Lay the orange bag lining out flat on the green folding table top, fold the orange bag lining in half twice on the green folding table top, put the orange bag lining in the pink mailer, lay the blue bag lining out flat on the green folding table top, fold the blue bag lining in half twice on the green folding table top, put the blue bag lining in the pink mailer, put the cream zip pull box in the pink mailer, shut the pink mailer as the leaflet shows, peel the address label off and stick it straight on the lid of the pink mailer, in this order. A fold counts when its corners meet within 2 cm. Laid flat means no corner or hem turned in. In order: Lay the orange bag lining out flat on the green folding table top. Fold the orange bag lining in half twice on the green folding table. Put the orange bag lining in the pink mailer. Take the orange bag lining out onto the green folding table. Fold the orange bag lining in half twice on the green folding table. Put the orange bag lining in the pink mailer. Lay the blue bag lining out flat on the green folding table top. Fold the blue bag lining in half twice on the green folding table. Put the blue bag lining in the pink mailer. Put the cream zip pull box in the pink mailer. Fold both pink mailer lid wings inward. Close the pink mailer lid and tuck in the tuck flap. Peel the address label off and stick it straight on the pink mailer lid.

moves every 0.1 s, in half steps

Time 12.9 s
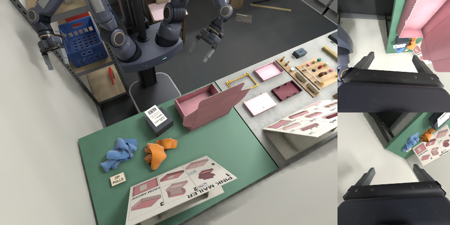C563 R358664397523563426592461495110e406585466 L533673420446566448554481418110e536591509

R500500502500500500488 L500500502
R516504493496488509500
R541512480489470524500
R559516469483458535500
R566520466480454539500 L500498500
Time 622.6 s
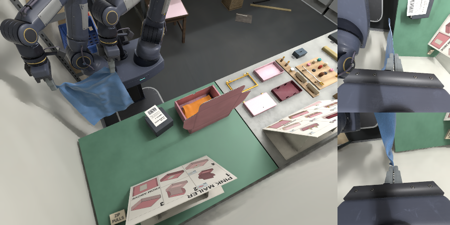C563 R380644350489597480544487411002e409584437 L435647375482595475549486414002e499581446

hold
hold
hold
hold
hold
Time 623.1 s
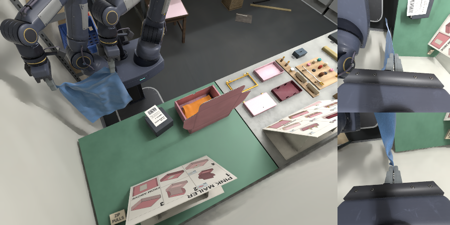C563 R380644350489597480544487411002e409584437 L435647375482595475549486414002e499581446

hold
hold
hold
hold
hold
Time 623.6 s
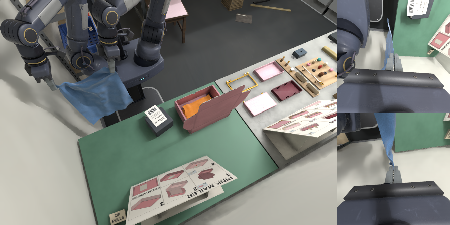C563 R380644350489597480544487411002e409584437 L435647375482595475549486414002e499581446

hold
hold
hold
hold
hold
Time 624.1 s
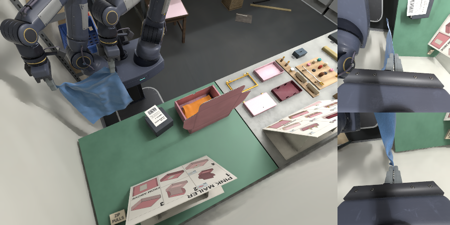C563 R380644350489597480544487411002e409584437 L435647375482595475549486414002e499581446

hold
hold
hold
R498528502 L499526504
R496558501 L499554504
R496584501 L499576506
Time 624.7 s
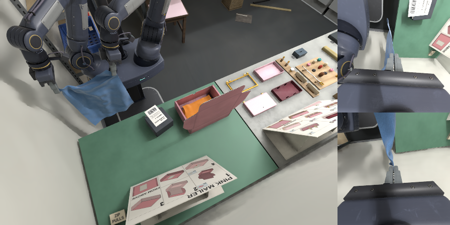C563 R380652350489598480544487411002e409584436 L435654375482595475549486414002e499581445

R496592501e503496480 L499582504
R498592502e500494472 L499584506
R498594502 L499584504
R498592500 L500584502
R501590496 L502586498500502502500
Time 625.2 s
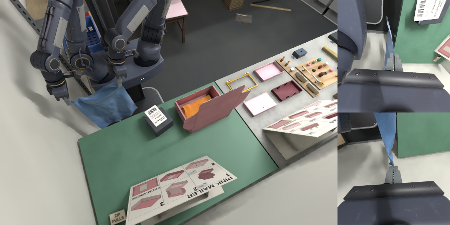C563 R379677350489598481544487411002e407581428 L435677376482595475549486414002e498583436

R503588492500500502500 L503586494
R503582490 L505582491500502502500
R504582488500500500500 L506580489499502504500e480514446
R506578487 L508578487499504504500
R509576481502500500500e498510394 L511576481
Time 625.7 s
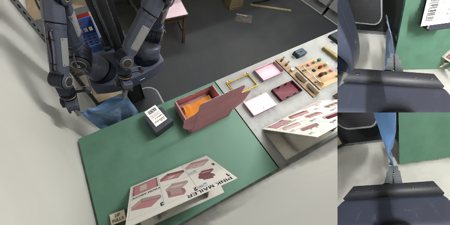C563 R380699347489598481544488411002e402579406 L437698372479595476547488413002e494587421

R512574474e508522392 L514576474498504502500
R518574460e509532386 L520576461498504502500
R526576449498500500500e509542384 L526576447498504502500
R534570434496500497500e518550394 L533570432498504500500
R540560423e526554411 L538560425498504498500
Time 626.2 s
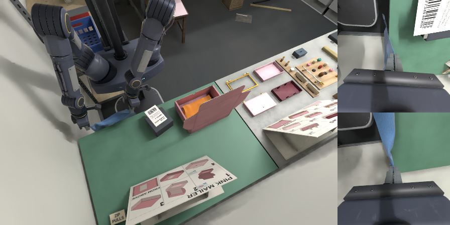C563 R387718333488598481544488411002e406588377 L443718358477594475544487411002e491597404

R543544415 L541542419
R543528414 L541526415
R545516414 L543516414498500498500
R546512410 L546512412
R544508412e543548470 L541508413
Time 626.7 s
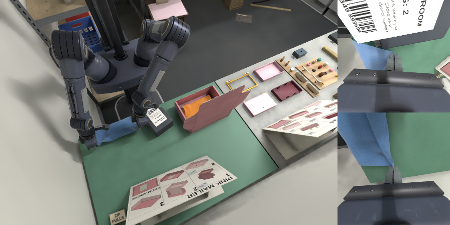C563 R398725310489598481544488411002e415601364 L454724336478594475543486411002e504614394

R541506417e539548471 L541506417
R541506417e534550473 L539504419
R541506417 L541504419
R541506417 L539504419
R541506419 L539504419498500502500e504558474
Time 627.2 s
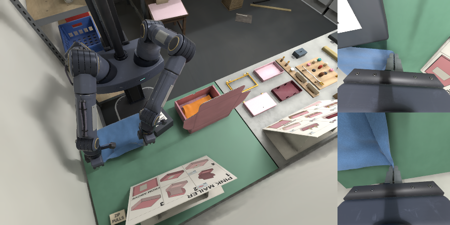C563 R409727288489598481544488411002e423614356 L464726314478594475543487411002e510629388

R538506425 L535504426
R532504438 L529504440
R520500465 L518502464
R506498489
L500496502
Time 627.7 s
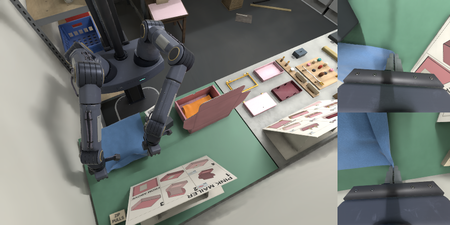C563 R414728277489598481544488411002e425623351 L470727304477594475543486411002e510638384

R500498502
hold
hold
hold
R499496504 L498498502
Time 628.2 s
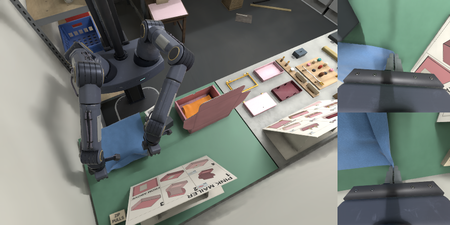C563 R414728277489598481544487411002e425623351 L470727304478594475543486411002e510638384

hold
hold
hold
hold
hold
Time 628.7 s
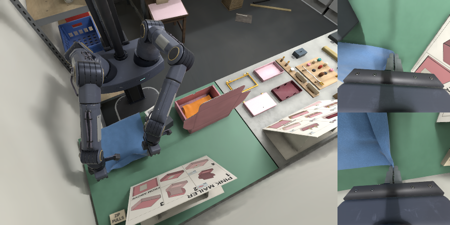C563 R414728277489598481544487411002e425622351 L469727303478594475543486411002e510638384

hold
hold
hold
R501492496 L507490497503500492500
R504486488 L515486494506498487500
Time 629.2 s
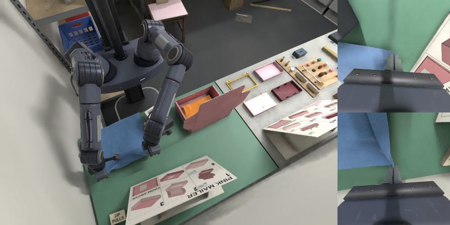C563 R414727277489598481544487411002e425622351 L470726303481595476543486411002e509637384

R507486483 L518488489506498485500
R509494481e507520493 L520496487506498487500
R509502481 L517502484503498490500
R509506481 L512506486503498494500
R504504488 L507506493
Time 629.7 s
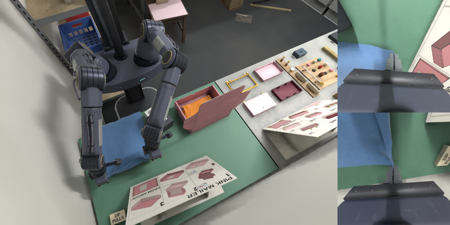C563 R417727271489598481544487411002e426626349 L474726299489597480543487411002e503639381

L502502498500500498500
hold
hold
hold
R500498502502500502500 L502498502501500506500
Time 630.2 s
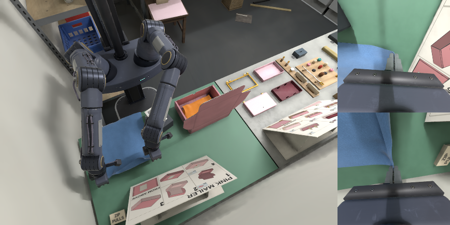C563 R417727271489598481544487411002e425627349 L474726299490597480543486411002e502640380

R500498502506500503500 L502498502500500512500
R500498502508500503500 L504500503500502516500
R500496502508500503500 L502498502500502516500
R498496500506500503500 L504498503502500516500
R498496500506500503500 L504498503502500516500
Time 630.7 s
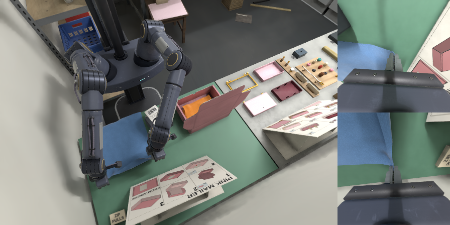C563 R416727271486598487544494410002e425629347 L475726299476595481544493410002e508643381

R498498502507500505500 L503498505502502516500
R500496502507500505500 L503498505500502514500
R500496502508500503500 L504498503500500514500
R500496502506500503500 L502498502502500514500
L502498502500502510500
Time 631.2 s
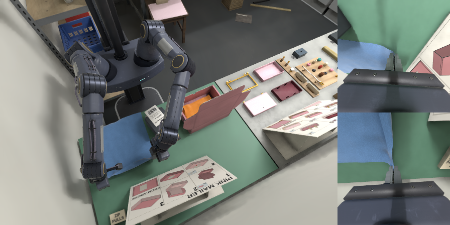C563 R417726271483598492544501410002e425633346 L476726299464591482543500410002e513648383

hold
hold
hold
hold
R503500496 L503500496499498492500
R505504491 L505504491496498483500
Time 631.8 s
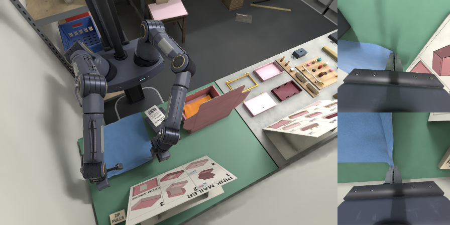C563 R417726270483598492544501410002e425633345 L476726299464592482543499410002e513649383

R506508487502500500500 L508504485495500479500
R508510487 L508506485495500481500
R508512487 L508510485496500487500
R508516489 L508516489497500491500
R505518491 L508518489
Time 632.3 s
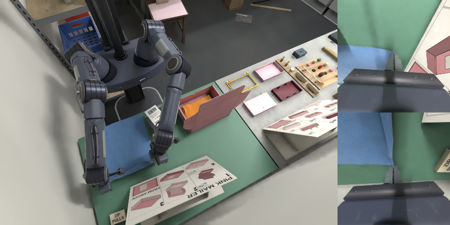C563 R419730267483598493544502410002e424640342 L478729294477595478543490410002e507649380

R505518491498500500518 L505516491500500500518
R505512493 L505510493
R505504495 L505504495
R503498496 L503498496
R503498496 L501498496
